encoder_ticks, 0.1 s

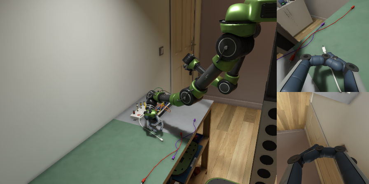R joints 15 7 113 -56 -102 -37, 533 -503 1063, 56 -65 -52, 83 48 28, 0, tips 0 -18 146, 12 -22 97, -12 20 146. L joints -21 31 47 -44 -100 -144, 497 171 858, -67 46 -58, 71 63 -32, 0, tips 0 18 145, 12 21 97, -12 -20 147. Torso joints 685. Base. Camera -52 1223 1624, 50 -78 -39, -85 -52 -7
2217,2129,3339,1415,889,1623,0,0,-18,146,12,-22,97,-12,20,146,1811,2398,2580,1546,910,415,0,0,18,145,12,21,97,-12,-20,147,685,0,0,2048

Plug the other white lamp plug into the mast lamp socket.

2217,2129,3339,1415,889,1623,0,0,-18,146,12,-21,97,-12,20,147,1816,2369,2616,1544,909,405,0,0,18,146,12,21,98,-12,-20,147,684,0,0,2048
